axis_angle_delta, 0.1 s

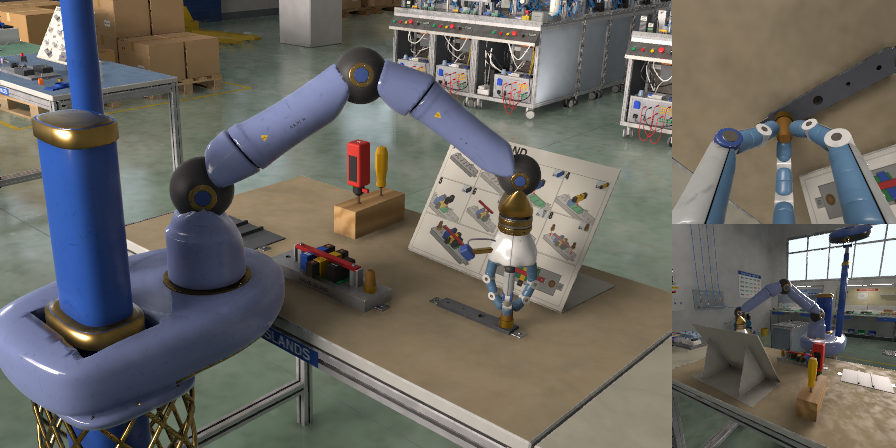R 457 -388 51, 0 0 -100, 87 49 0, 14, tips 0 -15 146, 13 8 146, -13 8 146. Base. Camera -696 -1105 716, 65 67 -36, 71 -70 0

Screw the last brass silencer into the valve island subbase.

position: 0.0 0.0 0.0; gripper: 0.0; thumb: 0.0 1.0 -0.5; index: -1.3 -0.8 -0.7; middle: 1.2 -0.7 -0.7
